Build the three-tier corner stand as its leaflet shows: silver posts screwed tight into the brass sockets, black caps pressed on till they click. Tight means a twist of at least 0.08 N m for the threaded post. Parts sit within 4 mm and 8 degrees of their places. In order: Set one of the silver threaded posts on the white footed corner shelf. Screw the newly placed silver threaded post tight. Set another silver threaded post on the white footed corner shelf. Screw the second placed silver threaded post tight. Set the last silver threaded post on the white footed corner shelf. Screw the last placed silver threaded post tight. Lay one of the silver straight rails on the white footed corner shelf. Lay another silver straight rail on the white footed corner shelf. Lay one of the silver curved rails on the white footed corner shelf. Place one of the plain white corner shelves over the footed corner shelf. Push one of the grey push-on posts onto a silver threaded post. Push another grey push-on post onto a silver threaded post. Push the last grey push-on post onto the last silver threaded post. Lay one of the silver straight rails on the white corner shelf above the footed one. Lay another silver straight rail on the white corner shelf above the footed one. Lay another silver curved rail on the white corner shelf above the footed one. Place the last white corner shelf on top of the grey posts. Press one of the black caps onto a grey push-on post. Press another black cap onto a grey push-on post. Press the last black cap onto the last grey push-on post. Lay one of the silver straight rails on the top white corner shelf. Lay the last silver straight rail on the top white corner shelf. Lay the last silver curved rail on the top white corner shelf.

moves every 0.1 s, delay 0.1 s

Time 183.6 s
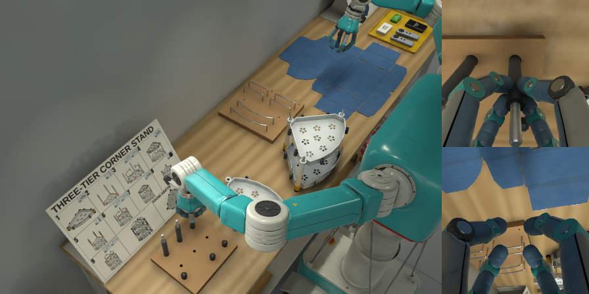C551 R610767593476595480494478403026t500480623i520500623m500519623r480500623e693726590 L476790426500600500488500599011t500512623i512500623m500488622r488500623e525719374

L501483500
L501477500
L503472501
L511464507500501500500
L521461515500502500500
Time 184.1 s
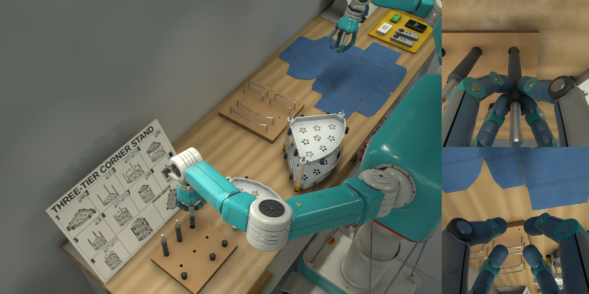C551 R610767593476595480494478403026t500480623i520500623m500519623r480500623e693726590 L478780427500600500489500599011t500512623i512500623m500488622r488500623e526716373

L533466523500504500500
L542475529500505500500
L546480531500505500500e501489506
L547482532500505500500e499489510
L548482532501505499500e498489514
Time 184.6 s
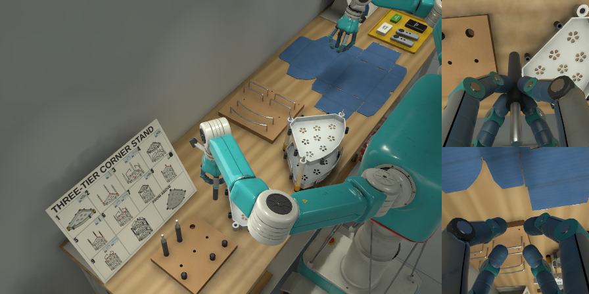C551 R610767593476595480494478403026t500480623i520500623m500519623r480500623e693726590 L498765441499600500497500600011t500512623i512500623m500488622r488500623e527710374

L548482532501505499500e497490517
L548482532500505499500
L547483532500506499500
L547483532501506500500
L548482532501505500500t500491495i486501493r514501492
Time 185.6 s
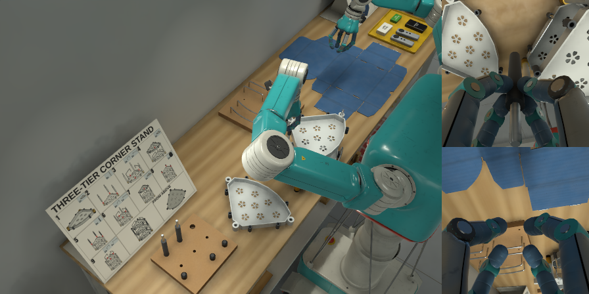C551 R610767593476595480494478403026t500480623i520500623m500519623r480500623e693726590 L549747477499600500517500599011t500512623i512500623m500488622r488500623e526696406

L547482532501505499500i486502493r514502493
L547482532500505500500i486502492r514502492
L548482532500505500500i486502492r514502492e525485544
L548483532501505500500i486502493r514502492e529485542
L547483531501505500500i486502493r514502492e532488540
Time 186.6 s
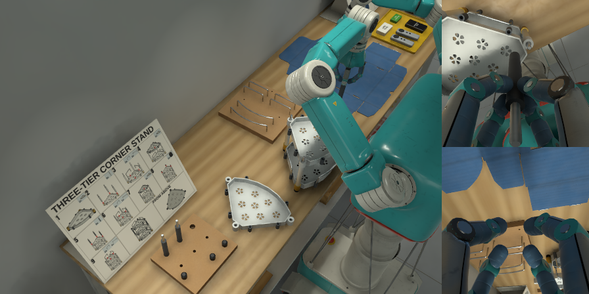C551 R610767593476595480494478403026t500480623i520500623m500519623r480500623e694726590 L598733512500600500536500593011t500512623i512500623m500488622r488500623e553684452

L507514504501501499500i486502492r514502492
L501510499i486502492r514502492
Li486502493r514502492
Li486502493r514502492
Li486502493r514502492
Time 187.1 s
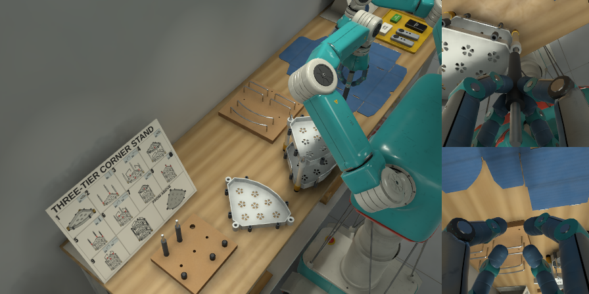C551 R610767593476595480494478403026t500480623i520500623m500519623r480500623e694726590 L601738514500600500537500593011t500512623i512500623m500488622r488500623e556687457

L501500499i486502493r514502493
L502506498499500500500i486502493r514502493
L504512497i486502493r514502493
L504514497499500500500i486502492r514502492
L502514497i486502492r514502492
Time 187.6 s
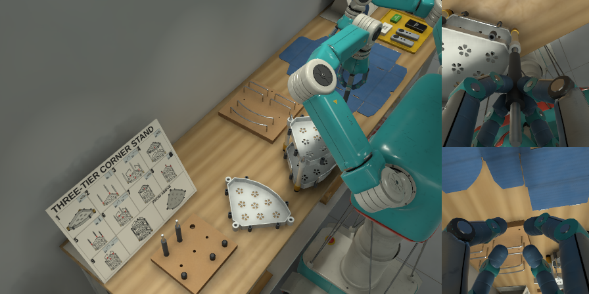C551 R610767593476595480494478403026t500480623i520500623m500519623r480500623e694726590 L602742513500600499537501593011t500512623i512500623m500488622r488500623e556688457

L501511499i486502492r514502492
L501508499i486502493r514502492
L501504499i486502493r514502492
Li486502493r514502492
Li486502493r514502493
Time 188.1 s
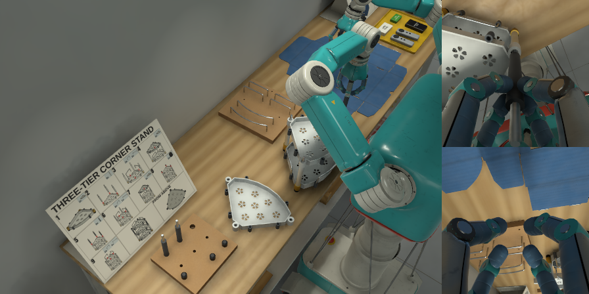C551 R610767593476595480494478403026t500480623i520500623m500519623r480500623e694726590 L603747513500600499537501593011t500512623i512500623m500488622r488500623e555690458

Li486502493r514502493
Li486502493r514502493
L500502499i486502492r514502492
L500507499i486503492r514503492
L501509500i486503492r514503492
L501508499i486503493r514503493
L501504499i486503493r514503493
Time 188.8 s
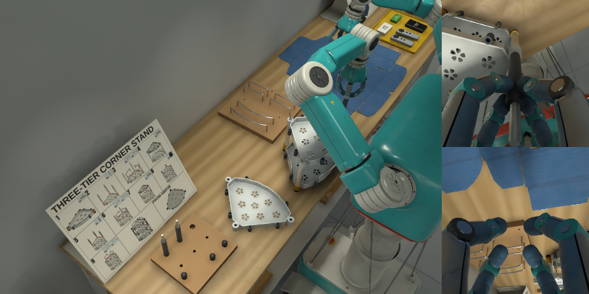C551 R610767593476595480494478403026t500480623i520500623m500519623r480500623e694726590 L602750513501600499537501593011t500512623i512500623m500488622r488500623e554691459

Li486503493r514503493
Li486503493r514503492
Li486503493r514503492
Lt500493497i489502495m500508496r511502495
Lt500498499i496501499m500503499r504501499
Lt500501500i501500500m500499500r499500500
Lt500502500i502500500m500498500r498500500
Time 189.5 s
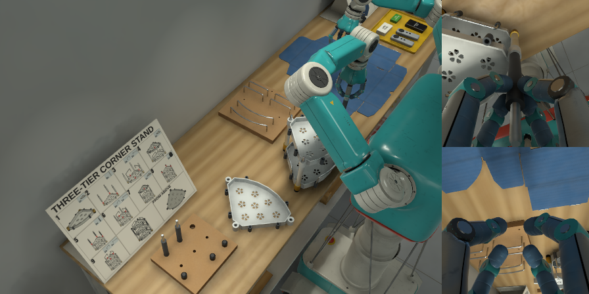C551 R610767593476595480494478403026t500480623i520500623m500519623r480500623e694726590 L602751513500600499537501593013t500513623i513500624m500487623r487500624e554692459

Lt500503500i503500500m500497500r497500500
Lt500504500i504500500m500496500r496500500
Lt500509500i510500499m500491500r490500499
Li508500499
Li506500500r493500500
hold
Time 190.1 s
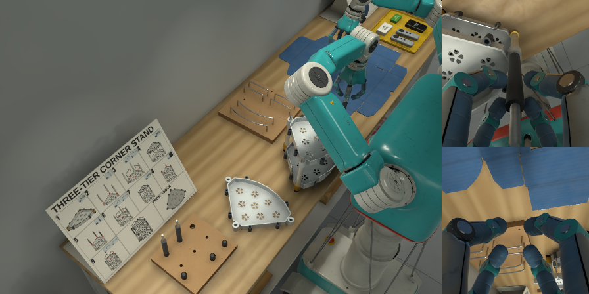C551 R610767593476595480494478403026t500480623i520500623m500519623r480500623e694726590 L602751513500600499537501593028t500521623i521500623m500480623r480500623e554692459

hold
hold
L500497499
L500492500
L501485500
L501480499
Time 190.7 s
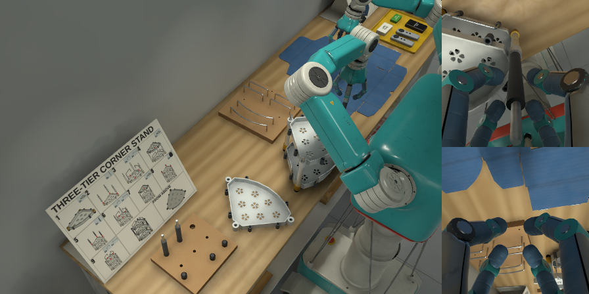C551 R610767593476595480494478403026t500480623i520500623m500519623r480500623e694726590 L602750513500600499537501593033t500523623i523500623m500477623r476500623e554691459

L500476499
L498470499
L494465496
L481466486500498500500
L468471476501496500500
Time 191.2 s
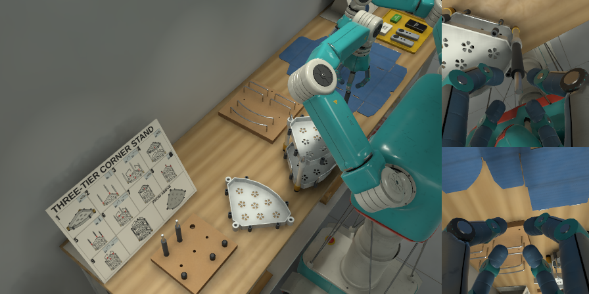C551 R610767593476595480494478403026t500480623i520500623m500519623r480500623e694726590 L601736512501600499537501593033t500523623i523500623m500477623r476500623e555686456

L458488469501495501500e470494462
L454505466500495501500e466502459
L454513466499495500500e465509458
L453516466499495500500
L453516465499495500500
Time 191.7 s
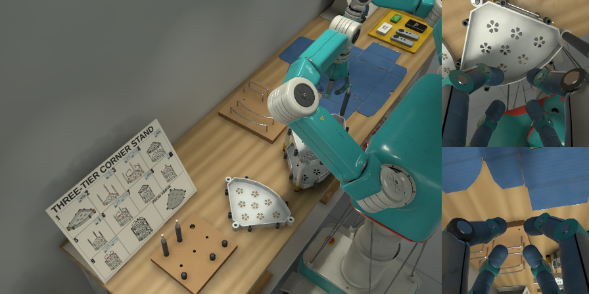C551 R610767593476595480494478403026t500480623i520500623m500519623r480500623e694726590 L579732496500600500529500596033t500523623i523500623m500477623r476500623e540685435

L454516465500495500500
L454516465500495501500
L454516465499495501500
L454515466499496500500e489515454
L453516466500495500500e494514454
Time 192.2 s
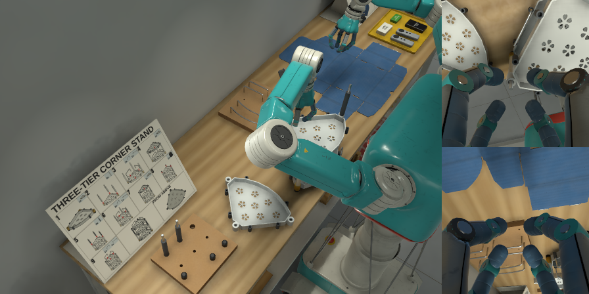C551 R610767593476595480494478403026t500480623i520500623m500519623r480500623e694726590 L553741477500600500520500598033t500523623i523500623m500477623r476500623e527694409

L454516466500495501500
L454515466500495501500
L454515466499495500500
L453516465499495500500
L453516465500495501500
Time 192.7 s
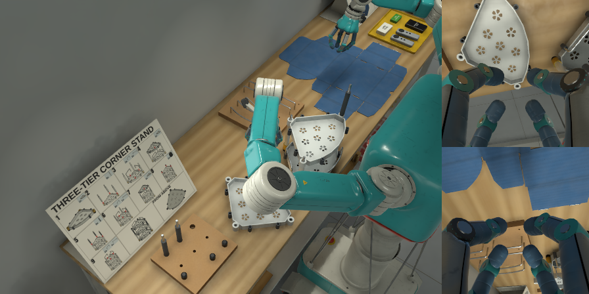C551 R610767593476595480494478403026t500480623i520500623m500519623r480500623e693726590 L527750458501600500510500599033t500523623i523500623m500477623r476500623e526703386

L453516465500495501500e507507473
L454515466500495501500
L453515466500495501500
L453516465499495501500
L453516465499495500500
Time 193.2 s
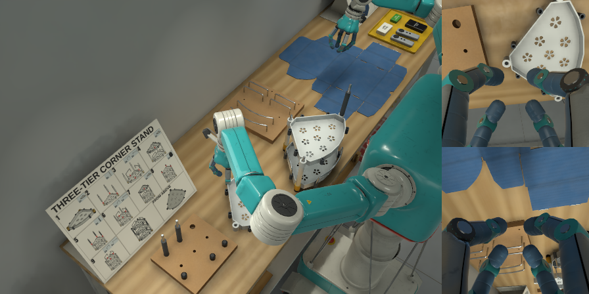C551 R610767593476595480494478403026t500480623i520500623m500519623r480500623e694726590 L502760439500600500501500600033t500523623i523500623m500477623r476500623e529708372

L453516466500495500500
L455515466500495501500
L459514468499496501500
L464512473499497501500
L472509480500497501500
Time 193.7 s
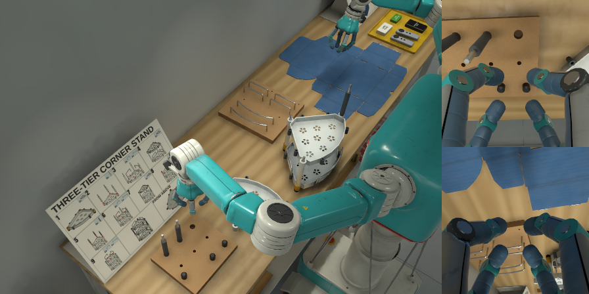C551 R610767593476595480494478403026t500480623i520500623m500519623r480500623e694726590 L479768422501600500492500600033t500523623i523500623m500477623r476500623e528713370

L480505485
L490502492500499501500
hold
L500498499
L500498499
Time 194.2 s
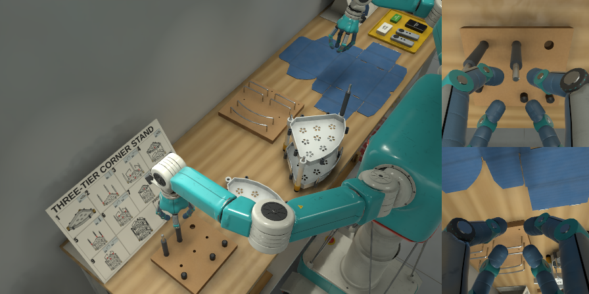C551 R610767593476595480494478403026t500480623i520500623m500519623r480500623e694726590 L467772414500600500488500599033t500523623i523500623m500477623r476500623e527716372

hold
L501500500
L501505500
L501511500
L501518501
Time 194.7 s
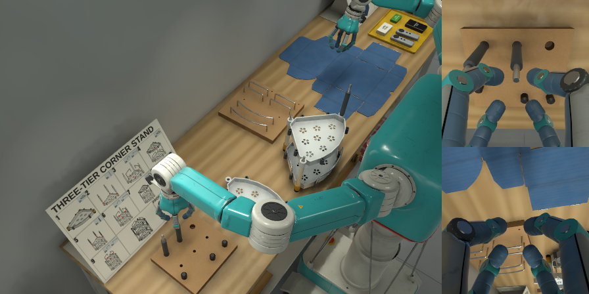C551 R610767593476595480494478403026t500480623i520500623m500519623r480500623e694726590 L467773414500600500488500599033t500523623i523500623m500477623r476500623e527716372

L501523501e498503503
L501525500e497506503
L501523500e498508501
L501520499e498506502
L501514499e498504502
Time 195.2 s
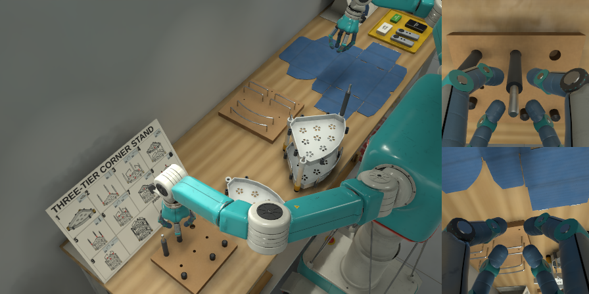C551 R610767593476595480494478403026t500480623i520500623m500519623r480500623e693726590 L467786414500600500488500599033t500523623i523500623m500477623r476500623e525719373

L501507499e499504500
hold
hold
hold
hold
Lt500496500i495500500m500503500r505500500
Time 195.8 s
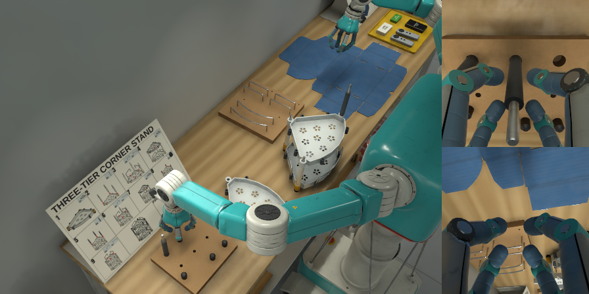C551 R610767593476595480494478403026t500480623i520500623m500519623r480500623e694726590 L467790414500600500488500599033t500523623i523500623m500477623r476500623e525721373

Lm500504500
Lt500495501i494500500r506500500
Lt500495500i494500499m500504500r506500499
Lt500495500i494500500m500504501r506500500
Lt500494500i495500500m500504501r505500500
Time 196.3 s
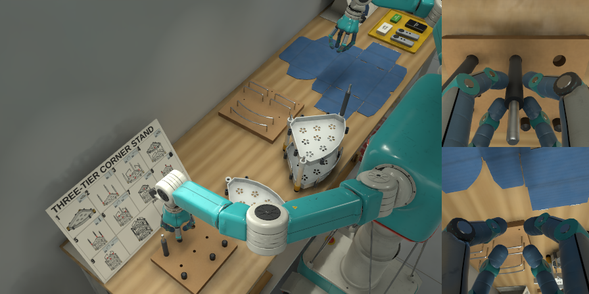C551 R610767593476595480494478403026t500480623i520500623m500519623r480500623e694726590 L467790414500600500488500599023t500517623i517500623m500481623r483500623e525720373

Lt500495500i495500500m500505500r505500500
Lt500495500i494500500m500506500r506500500
Lt500499500i499500500m500506500r502500500
Lm500506499r501500499
Lt500496498i493500497m500505498r506500497
Lt500491496i488500494m500508495r511500494
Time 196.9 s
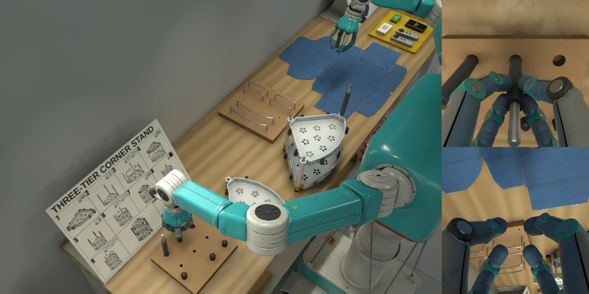C551 R610767593476595480494478403026t500480623i520500623m500519623r480500623e694726590 L467790414500600500488500599013t500513624i514500624m500487624r486500624e525720373

L501499500t500488494i483500491m500513492r516500492
Li485500492
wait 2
L500491500
L500483500
L501476500
